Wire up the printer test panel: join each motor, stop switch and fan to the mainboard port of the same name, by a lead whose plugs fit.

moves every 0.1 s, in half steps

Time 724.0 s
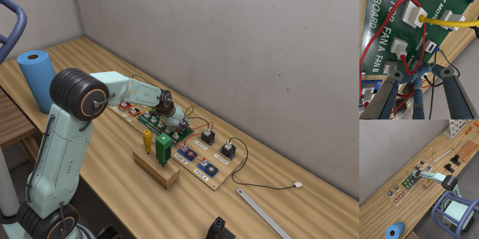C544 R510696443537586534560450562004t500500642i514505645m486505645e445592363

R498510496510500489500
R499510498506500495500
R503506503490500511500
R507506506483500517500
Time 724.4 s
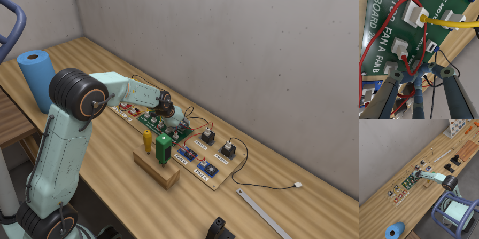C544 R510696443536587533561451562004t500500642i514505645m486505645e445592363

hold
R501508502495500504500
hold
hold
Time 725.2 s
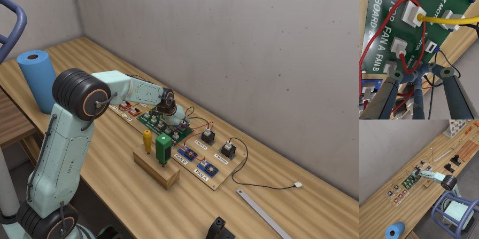C544 R511696443534588532562453563004t500500642i514505645m486505645e446593364

R497512495515500484500
R498510496510500489500
R501506502493500508500
R505504506485500516500
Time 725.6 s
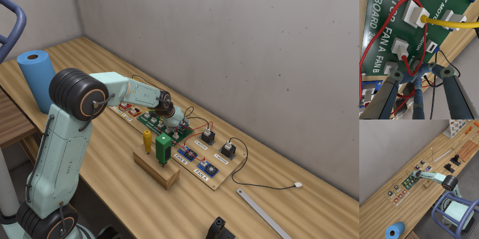C544 R510696443536587533561451562004t500500642i514505645m486505645e445592363

hold
R501506502497500503500
hold
R500508500498500501500
hold
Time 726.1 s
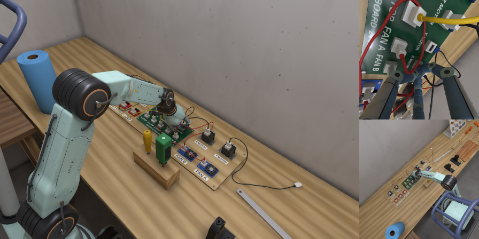C544 R511696443534589531562454564004t500500642i514505645m486505645e446593364

hold
R499508498505500496500
R497512495515502484500
R496510495515500484500
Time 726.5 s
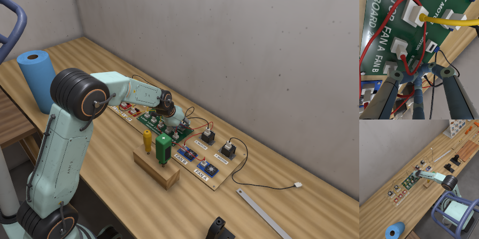C544 R510697443539585535560447561004t500501642i514505645m486505645e445592363

R498508501502498499500
R503506503494500507500
hold
R501506502
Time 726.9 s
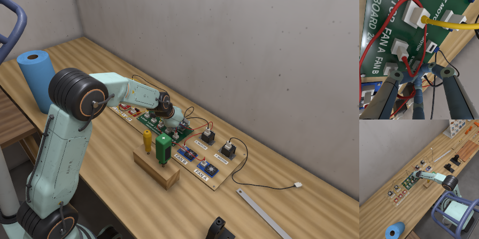C544 R510697443538585536560447561004t500501642i514505645m486505645e445592363

R501506502498500501500
hold
hold
R500500500t500506496i480492489m520492489
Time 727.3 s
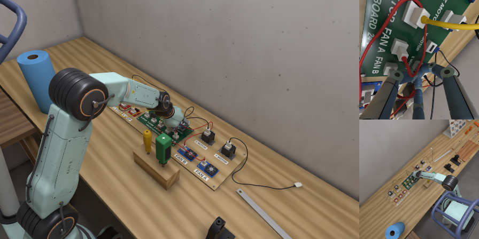C544 R510697443538585536560448561004t500501642i514505645m486505645e445592363

Rt500495500i489497495m511497495
Rt500483504i500503500m500503500
Rt500479504i504506501m496506501
R500500500t500482504i504507501m496506501
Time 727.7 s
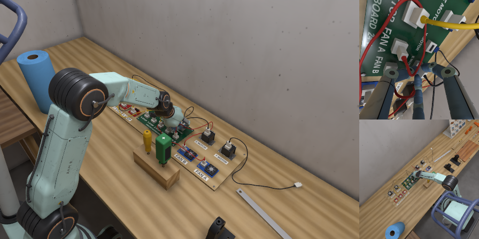C544 R510696443538585535560448561016t500487645i516507646m484507646e445592363

R503498501498500501500t500492501i504506501m496505501
R505492502490500511500i502502500m498502500
R507486506480500523500
R507482510476500529500i499499500m501499500
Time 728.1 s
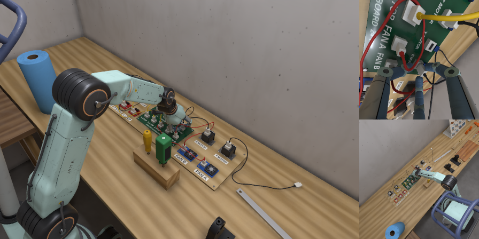C544 R511695443531591529564458565028t500479646i519512646m481511647e446594365

R508482512474500530500t500505500i496497500m504497500
R509482509473500528500
R510484507475500527500i496497500m504497500
R506490504484500518500t500505500i496497500m504497500
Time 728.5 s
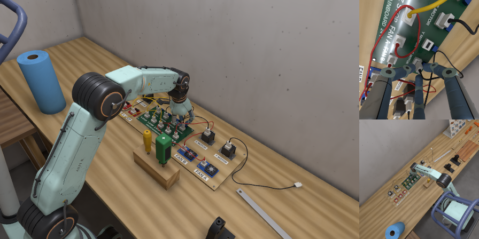C544 R512691444511599510570485570019t500483646i516509647m484509647e454602373

Ri496498500m504498500
Rt500504500i496498500m505498500
Rt500505500i495498500m505498500
Ri496497500m505497500
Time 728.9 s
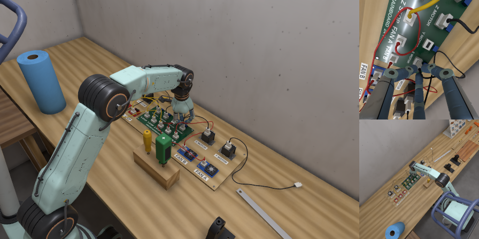C544 R512691444508599508570489570009t500488646i511507647m489507647e455603374

Rt500505500i495497500m505497500
R500502500t500505500i495497500m505497500
R500504500t500505500i495497499m503498499
R497506499t500503500i499500499m501499499
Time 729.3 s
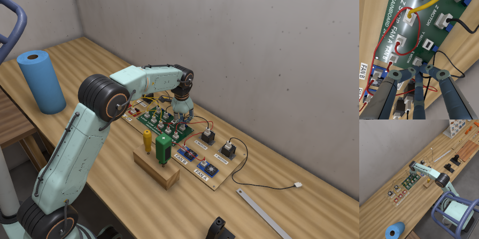C544 R512691445508599508570488570001t500493647i508505648m492505648e455603374

R497508499t500507496i489494494m511494494
R497510497t500513492i481489488m520488488
R497514497t500518489i475485482m526485482
R497518499t500515491i480488486m522487485
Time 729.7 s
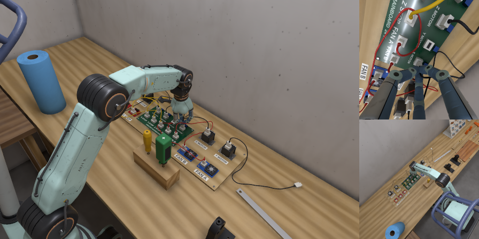C544 R512691444509599508570488570000t500494647i506503647m493504647e455603374

R500524500t500511494i485492491m516491490
R500528500t500506496i491495495m511494494
R500530500t500506497i492496496m510494495
R500528500
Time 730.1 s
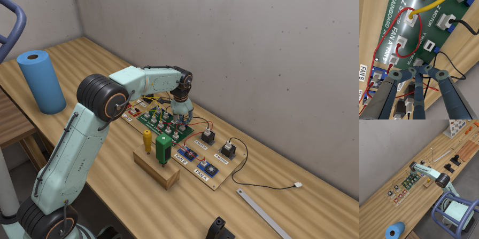C544 R512692444509599509570487570000t500493646i507503647m493504647e455603374

hold
hold
R500520500t500504498i493497496m508496496
R500514500t500496499i501501498m500500498
R500508500t500487500i509506500m491505500
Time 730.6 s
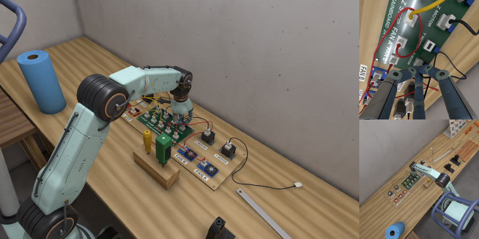C544 R512692444509599508570488570000t500493646i507504646m492504647e455603374

R499498498t500485500i512508500m488507500
R489478490t500485501i513508501m487508501
R482458480502502499500t500490500i507504500m492505500
R482448475509514500500t500495500i503501500m497502500
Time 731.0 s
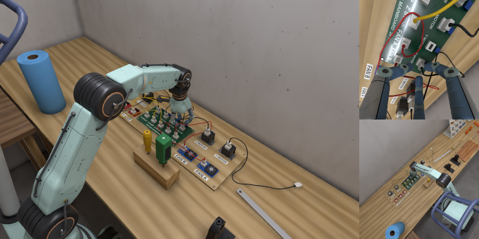C544 R510688442509599508571488570030t500476647i519511646m481511646e452600371

R489444476515526504500t500501500
R499446478520530504500
R510448480520532504500
R519454480519534502500
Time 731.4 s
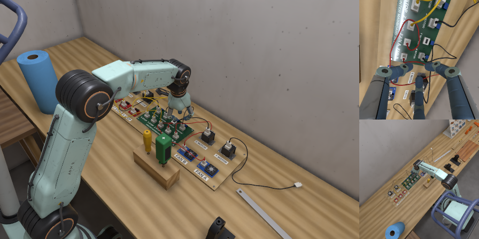C544 R509676438509598520584482551030t500477646i520511646m480512646e447593362

R526460479517534503500
R533468476517534503500
R538476473515534504500
R540486473514534507500
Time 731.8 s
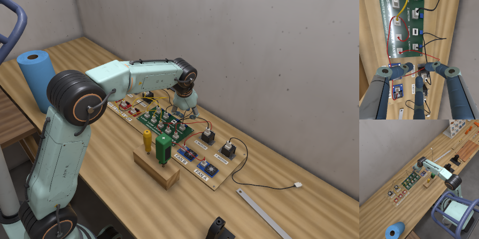C544 R516669433513595529595479525030t500477646i520511646m480512646e446590357

R542492472514534507500i500501500
R543498469514534507500
R543500469511534506500
R543500469511536506500
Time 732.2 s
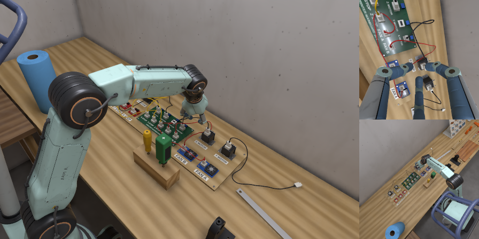C544 R526668426516592534599484498030t500477646i520512646m480512646e447590354

R543500469512534508500
R543500469514534507500
R543502469514534507500
R543500469514534507500
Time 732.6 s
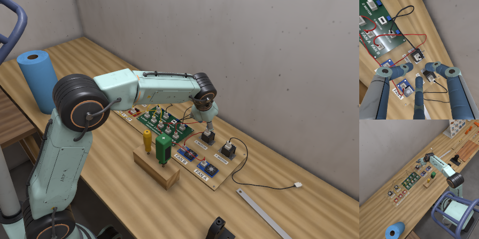C544 R535668420521590539595491471030t500477646i520512646m480512646e449590352

R543500469514534507500
R543500469514534507500
R543502469514534507500
R543502469514534507500
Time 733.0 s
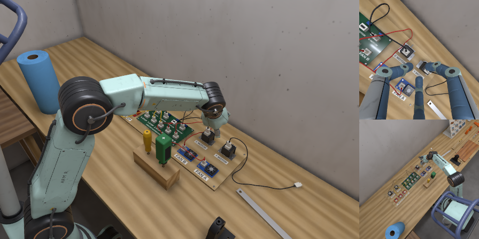C544 R545667413526587542585500447030t500477646i520512646m480512646e452591351

R545502468516534506500
R545500468516534506500
R543500469516534506500
R543500469516534506500
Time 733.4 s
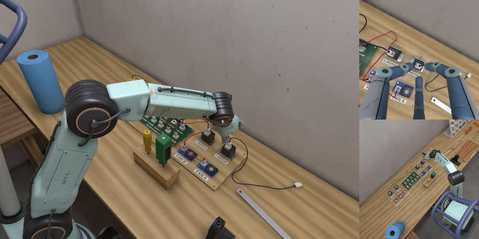C544 R554668407533583545569512428030t500477646i520512646m480512646e455592349

R545500468518534505500
R547500467518534505500
R547500467518534505500
R545502468518532505500
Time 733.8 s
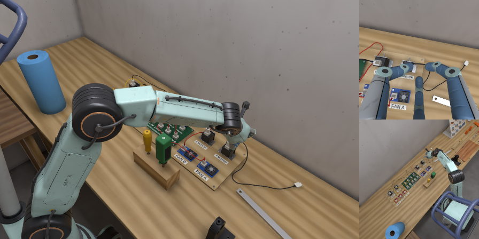C544 R565667400541579546548525416030t500477646i520512646m480512646e459593348

R547502467518532505500
R547502467519532507500
R545504468520532506500
R547506467520532504500
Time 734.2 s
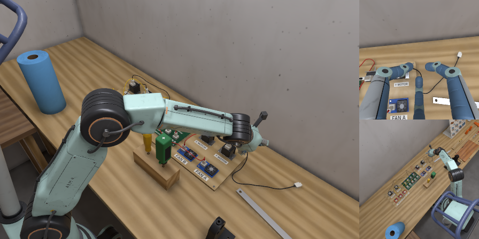C544 R575668393548574546525539411030t500477646i520512646m480512646e463595346

R547510467520532506500
R547514469520532506500
R548518471520532506500
R547524474521530508500
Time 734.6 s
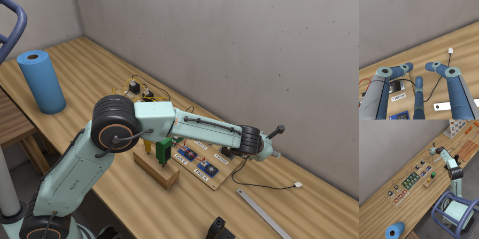C544 R586671386556570545502553415030t500477646i520512646m480512646e469599345

R547528474521530508500
R547528474521530508500
R544530475521530508500
R544530475523530507500
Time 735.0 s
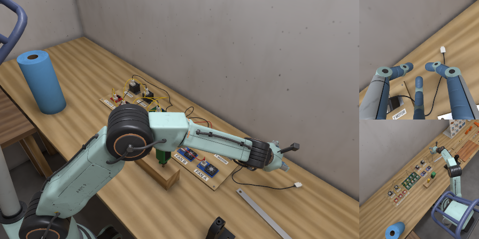C544 R596677381561567543480565427030t500477646i520512646m480512646e476605344

R545532474523530507500
R545532474522530505500
R546534476522530505500
R545536477523530507500
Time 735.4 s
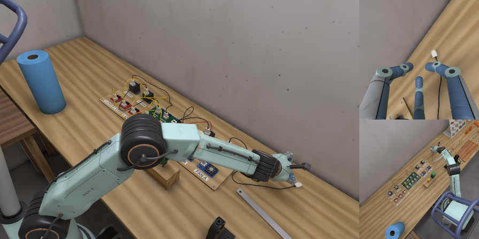C544 R606684375567563540461575446030t500477646i520512646m480512646e484612343

R542540481523528507500
R539546484523528507500
R534552488523526507500
R525552497516518506500
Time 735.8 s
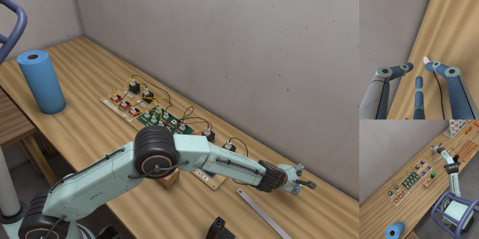C544 R615694371571561536448579469030t500477646i520512646m480512646e491620343

R517546503508508503500
R508528503
R503510501
hold
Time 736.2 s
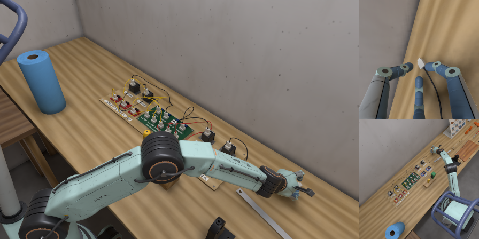C544 R617700372571560536446580474030t500477646i520512646m480512646e493625343

R501502502
hold
R500500500
hold
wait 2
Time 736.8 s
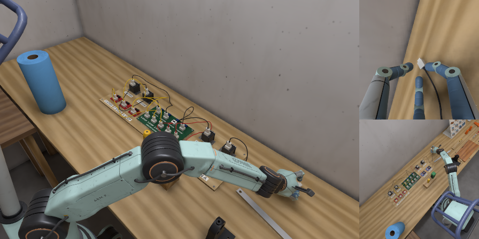C544 R617700372571560536446580473030t500477646i520512646m480512646e494625343

R503502503500502500500
R508504503
R511504504500502500500
R511504504500504500500
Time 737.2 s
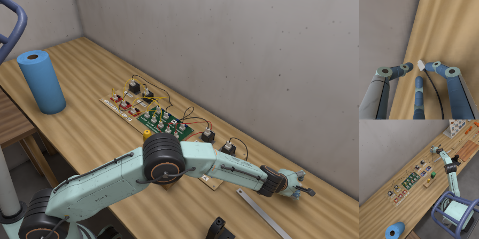C544 R619701372572561534445580474030t500477646i520512646m480512646e494627343

R509504505500504500500
R509504505500504500500
R511506504
R511504504500504500500
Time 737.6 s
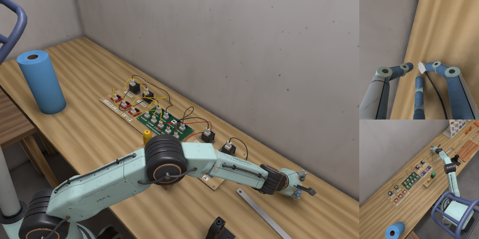C544 R621702373573561533445580476030t500477646i520512646m480512646e495629344

R510504502
R509504505500504500500
R508506503
R503506501
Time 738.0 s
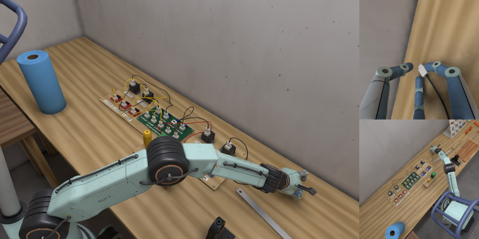C544 R622703374573561531444579477030t500477646i520512646m480512646e496631345

R500506500
R500508500
R500500500i500500501
hold
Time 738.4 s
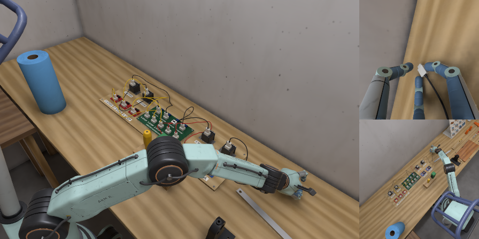C544 R622704374573561531444580477029t500477646i520511646m480511646e497632345

Ri501502501
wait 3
R500502500t500502500i498500500m501499500
R500504500t500505500i496498500m504498500
R500506500
R501506502t500505500i496498500m504498500
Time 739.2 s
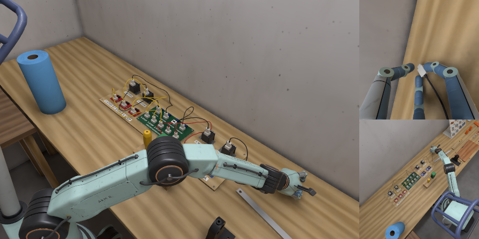C544 R622704374573561531444580477023t500481646i517509646m483509646e497632345

R501506502t500505500i495499500m504498500
R502506499t500505500i499501500m500501500
R502508499t500505500i500502500
Rt500505500
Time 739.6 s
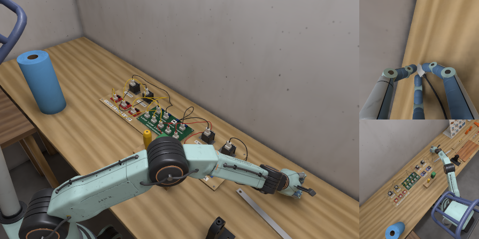C544 R622704374573560531444580477016t500487647i516507646m483507646e497632345

R501510502t500505500
R501512502t500505500m500503501
Rt500505500
R503512501t500505500
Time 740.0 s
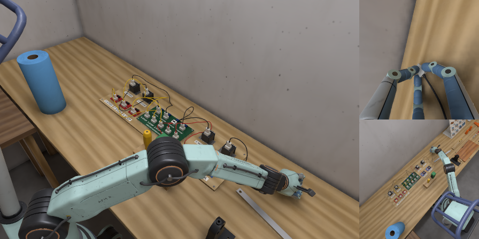C544 R622705374574560531444580477011t500493647i516505646m484506645e497632345

R503512501t500503498i495501499m505501499
Rt500508494i487496494m513497494
Rt500513490i480492489m520492489
Rt500513491i480493489m520493489
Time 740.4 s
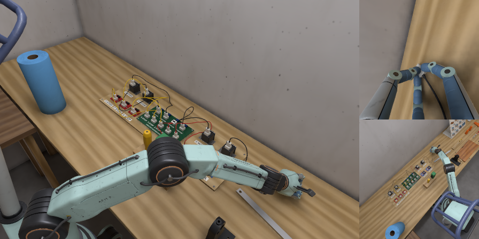C544 R622705374574560531444580477007t500496645i514504645m485504644e497632345

R500510500
Rt500511493i480494489
Rt500511494
hold
R500508500
R500504500
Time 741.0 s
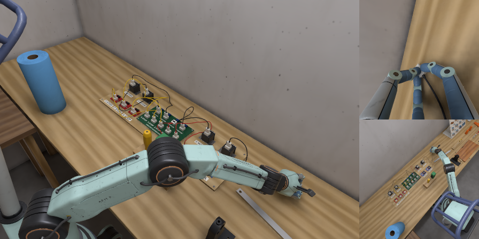C544 R622705374574560531444580477006t500496644i514504644m485504644e497632345

R500498500
R500488500
R500482500
R500486500t500508495m520494489
